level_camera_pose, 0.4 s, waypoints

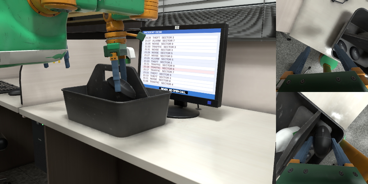R -55 148 905, 9 100 -4, -25 -2 -97, 60. L -320 95 1117, 6 97 25, 98 0 -21, 80. Camera 299, 0 18 98, 100 1 0
R486537476509600496475498403060 L420524529506597525598500479080

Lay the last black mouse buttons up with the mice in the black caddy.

R486558476509600497475499403054
